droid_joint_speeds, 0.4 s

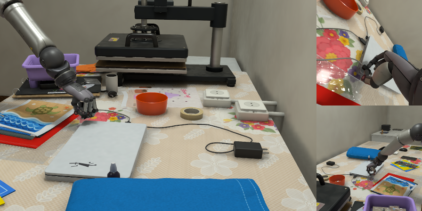R joints 138 0 -48 108 59 -10 -26, 424 -481 34, -2 -5 -100, 48 -88 3, 3, tips 14 26 91, 15 46 92, 6 37 53, -8 36 47. Torso joints 577. Camera 5 -1340 430, 59 72 -35, 78 -63 2

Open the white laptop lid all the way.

[-0.74, -0.58, -0.49, -0.24, -0.06, -0.62, 1.21, 1.00, 0.000, 0.000, 0.000, 0.000, 0.000, 0.000, 0.000, 0.000, 0.000, 0.000, 0.000, 0.000, -0.001]
